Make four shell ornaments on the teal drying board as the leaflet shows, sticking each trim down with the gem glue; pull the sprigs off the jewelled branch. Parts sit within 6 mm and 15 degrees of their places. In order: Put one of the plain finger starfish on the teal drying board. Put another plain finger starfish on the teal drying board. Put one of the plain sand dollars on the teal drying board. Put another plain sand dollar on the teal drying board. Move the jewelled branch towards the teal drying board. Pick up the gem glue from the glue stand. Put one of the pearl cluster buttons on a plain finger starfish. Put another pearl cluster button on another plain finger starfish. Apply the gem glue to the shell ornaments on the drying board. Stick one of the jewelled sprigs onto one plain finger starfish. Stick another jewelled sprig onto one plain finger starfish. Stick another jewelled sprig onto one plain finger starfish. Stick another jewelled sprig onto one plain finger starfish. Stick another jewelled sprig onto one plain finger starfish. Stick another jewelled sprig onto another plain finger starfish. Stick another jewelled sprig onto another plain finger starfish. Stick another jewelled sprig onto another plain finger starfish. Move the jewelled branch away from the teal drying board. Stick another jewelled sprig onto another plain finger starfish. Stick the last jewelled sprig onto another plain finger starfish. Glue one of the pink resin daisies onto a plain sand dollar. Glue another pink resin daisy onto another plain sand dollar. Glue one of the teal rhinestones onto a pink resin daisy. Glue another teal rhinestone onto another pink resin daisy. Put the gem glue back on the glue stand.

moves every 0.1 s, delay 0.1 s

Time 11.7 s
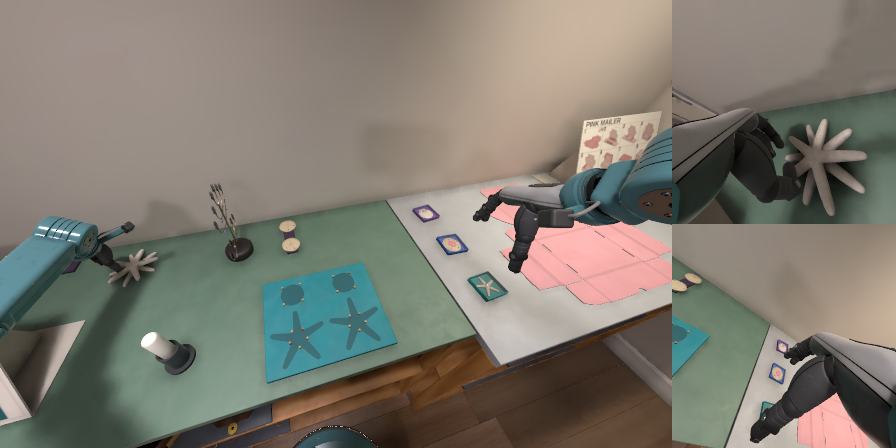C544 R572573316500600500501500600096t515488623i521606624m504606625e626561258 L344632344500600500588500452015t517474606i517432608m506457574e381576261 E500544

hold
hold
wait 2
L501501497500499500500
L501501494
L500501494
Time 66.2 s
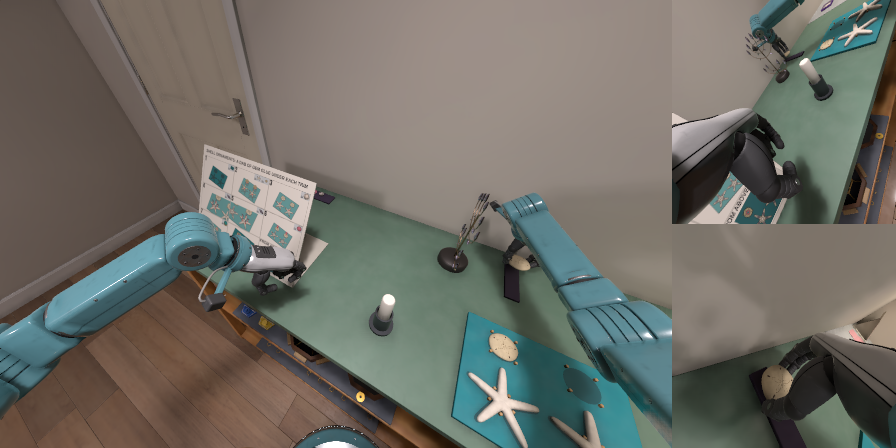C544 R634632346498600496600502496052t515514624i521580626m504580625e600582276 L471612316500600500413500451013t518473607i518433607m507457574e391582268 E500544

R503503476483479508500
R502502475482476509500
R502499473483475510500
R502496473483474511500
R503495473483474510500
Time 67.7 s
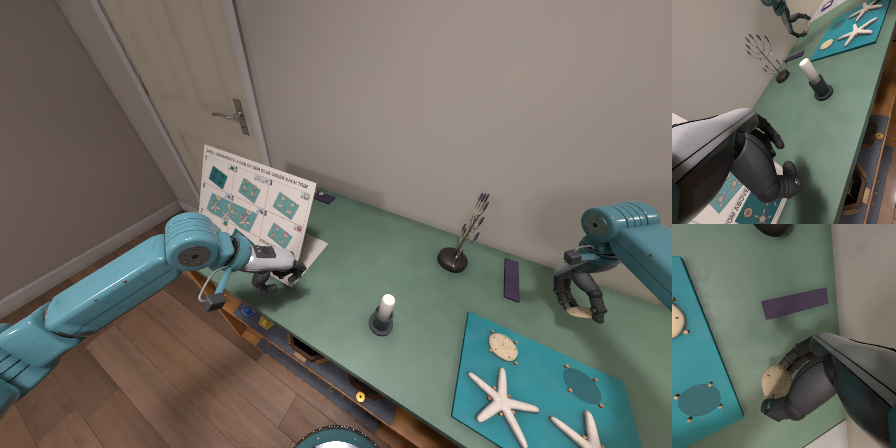C544 R639620303523564427508574567052t516514624i521580626m504580625e625570251 L471612316500600500413500451013t518473607i518433607m507457574e391582268 E500544

R504494480491472513500
R504495482492472513500t499508499
R503496482492472513500
R503498483493472514500
R502499484493472514500
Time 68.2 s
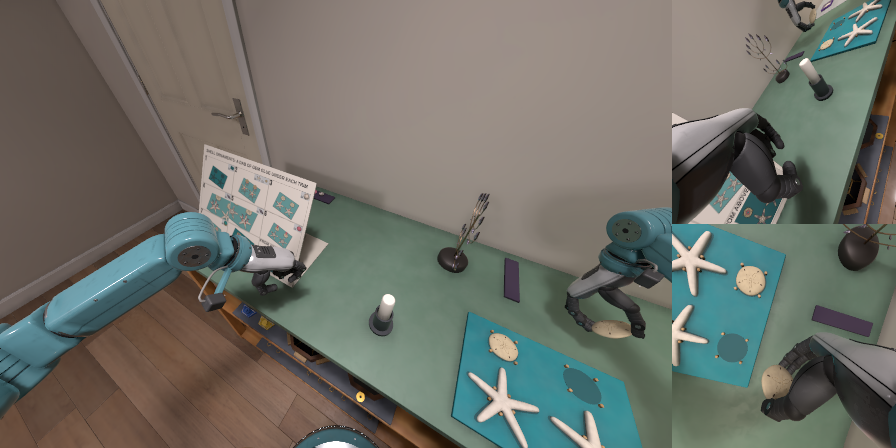C544 R642618292546561436458579545052t515514624i521580626m504580625e629565244 L471612316500600500413500451013t518473607i518433607m507457574e391582268 E500544

R501501485494472514500
R501502486494472515500
R500503487495472516500
R499505487496472516500
R497506488496473516500
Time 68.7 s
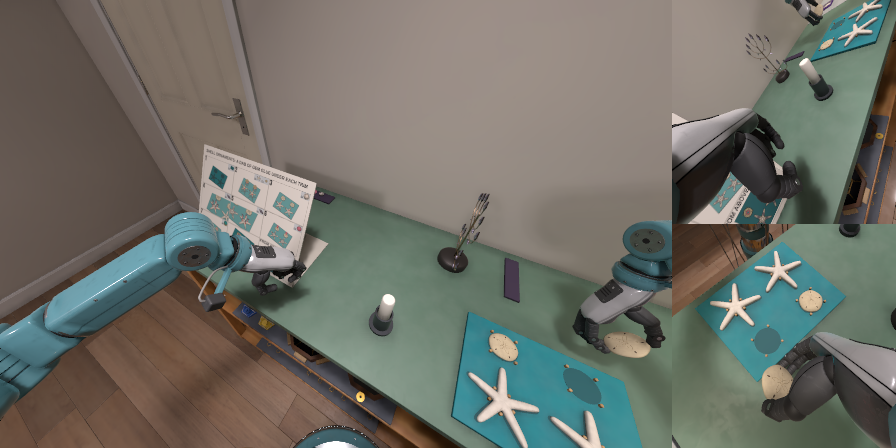C544 R642619285556571457423564505052t515514624i521580626m504580625e632560239 L471612316500600500413500451013t518473607i518433607m507457574e391582268 E500544

R496506488496473516500
R495507489497473517500
R494507489498473517500
R493507490498473518500
R492506490499474519500
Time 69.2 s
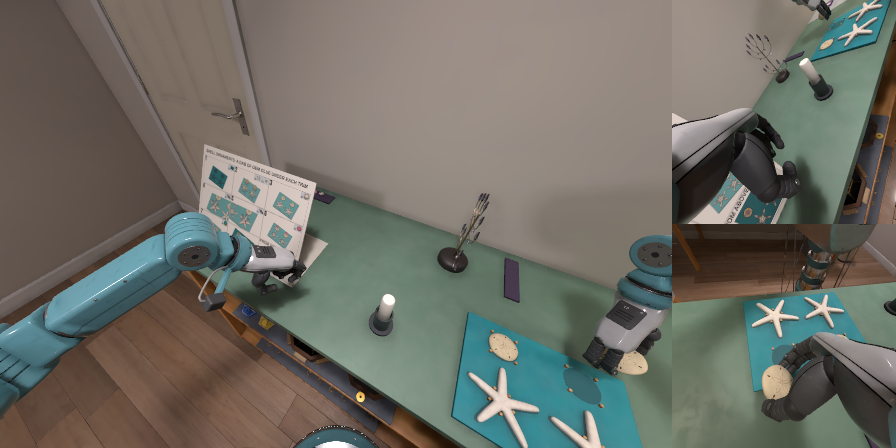C544 R640623281549584478416540464052t515514624i521580626m504580625e633556236 L471612316500600500413500451013t518473607i518433607m507457574e391582268 E500544

R490506490499474519500
R488505490499474519500
R487504490500475520500
R487502490500476520500
R487502492501480518500
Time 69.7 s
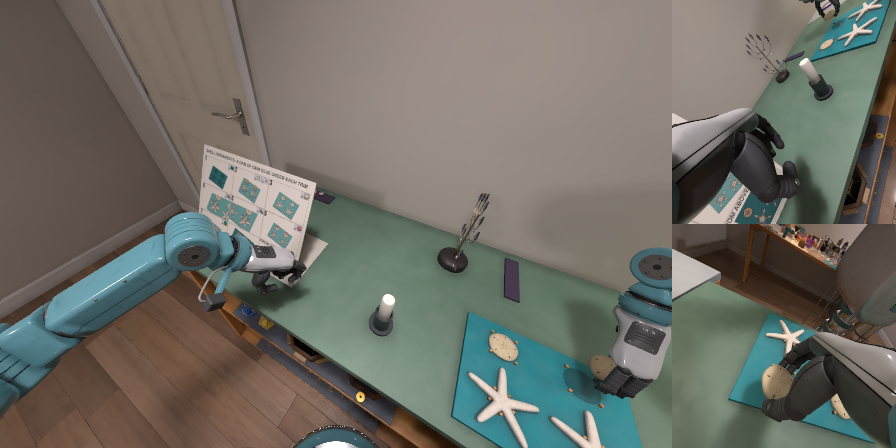C544 R633626276522597496434512426052t515514624i521580626m504580625e634553234 L471612316500600500413500451013t518473607i518433607m507457574e391582268 E500544

R489505494501484515500
R493510496500490510500
R497514498500495505500
R499512499
R500507500
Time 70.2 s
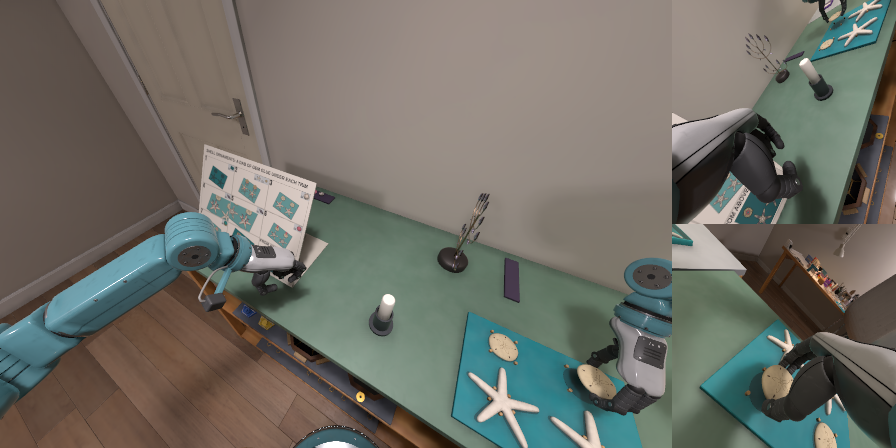C544 R627630273500600500453500411052t515514624i521580626m504580625e633556233 L471612316500600500413500451013t518473607i518433607m507457574e391582268 E500544

R500503500
hold
hold
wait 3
R500501500
R500503500
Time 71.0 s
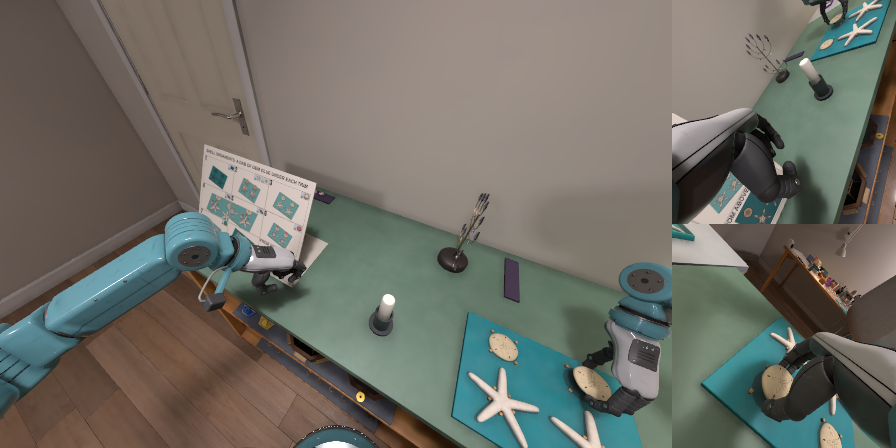C544 R627632273500600500454500411052t515514624i521580626m504580625e633557233 L471612316500600500413500451013t518473607i518433607m507457574e391582268 E500544

R500505500
R500505500
R500505500
R499505500
R499505500
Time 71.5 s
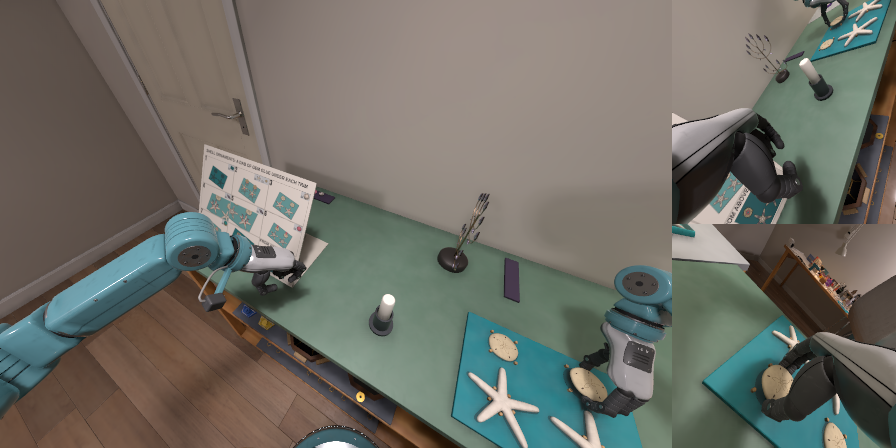C544 R627635273500600500453500411052t515514624i521580626m504580625e633559234 L471612316500600500413500451013t518473607i518433607m507457574e391582268 E500544

R500505500
R500505500
R500505500
R500500500
hold
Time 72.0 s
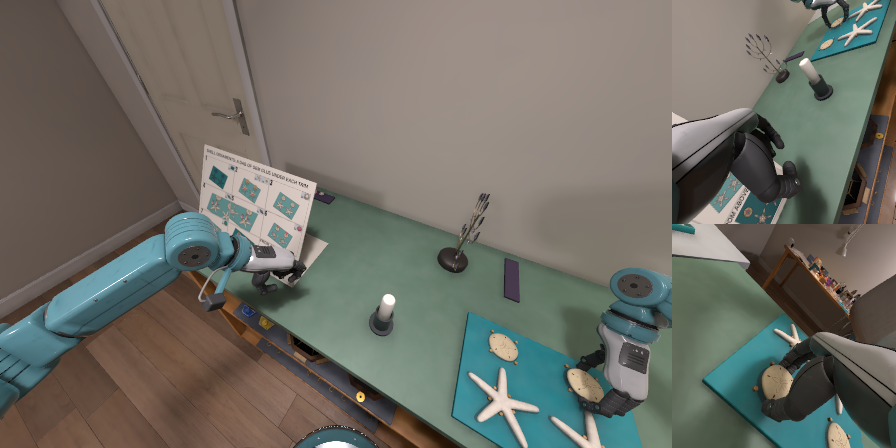C544 R627636273500600499454499411052t515513624i521580626m504580625e632561234 L471612316500600500413500451013t518473607i518433607m507457574e391582269 E500544

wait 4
Rt501504500i500497500m500499500
Rt500499500i500499500m500499500
Ri500501500m500501500
Rt500499500i500502500m500502500
Rt500499500i500503500m500503500
